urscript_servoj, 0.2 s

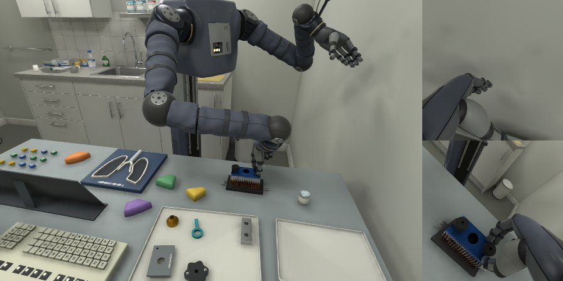R joints 46 37 -64 85 94 -85 -94, 429 -151 86, 0 0 -100, -67 74 0, 28, tips 16 25 124, 24 68 126, 6 69 125, -10 42 56, -22 41 51. L joints 51 38 -36 134 24 -113 126, 531 183 420, 60 -45 -66, -50 -86 13, 96, tips 15 12 123, 21 -106 124, 4 -106 125, -13 -107 122, -28 -104 102. Torso joints 855. Base. Camera 758 -741 535, -60 65 -46, 73 68 0
servoj([0.7941, 0.6528, -1.1239, 1.4852, 1.6374, -1.4765, -1.6469]) # right
rq_move(180) # right
set_thumb([0.016, 0.025, 0.124]) # right
set_index([0.024, 0.068, 0.126]) # right
set_middle([0.006, 0.069, 0.125]) # right
set_ring([-0.010, 0.042, 0.056]) # right
set_little([-0.022, 0.041, 0.051]) # right
servoj([0.8876, 0.6613, -0.6323, 2.3355, 0.4240, -1.9706, 2.1906]) # left
rq_move(0) # left
set_thumb([0.015, 0.012, 0.123]) # left
set_index([0.021, -0.106, 0.124]) # left
set_middle([0.004, -0.106, 0.125]) # left
set_ring([-0.013, -0.107, 0.122]) # left
set_little([-0.028, -0.104, 0.102]) # left
set_torso([0.855])
set_base([0.000, 0.000, 0.0000])

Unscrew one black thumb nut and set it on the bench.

servoj([0.6857, 0.7640, -1.0455, 1.6360, 1.5814, -1.2356, -1.2989]) # right
rq_move(178) # right
set_index([0.024, 0.070, 0.126]) # right
set_middle([0.006, 0.068, 0.125]) # right
set_ring([-0.010, 0.040, 0.063]) # right
set_little([-0.021, 0.039, 0.057]) # right
servoj([0.8897, 0.6589, -0.6343, 2.3387, 0.4228, -1.9760, 2.1921]) # left
set_base([0.000, 0.000, -0.0001])
